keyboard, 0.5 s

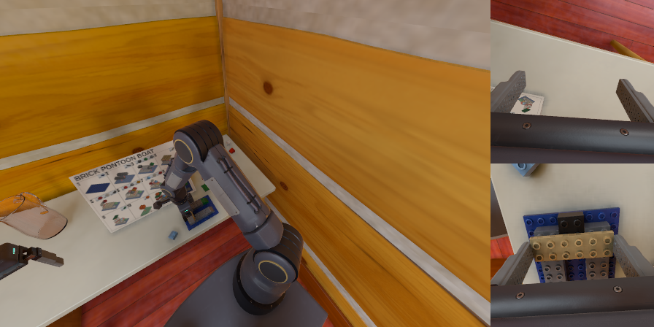R -273 733 362, 0 100 0, -57 0 82, 95. L -537 492 62, 0 100 0, -74 0 -68, 110. Base. Camera 1523, 0 73 68, 100 0 0

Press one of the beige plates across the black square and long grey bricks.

R> a1 f6 q1 x10
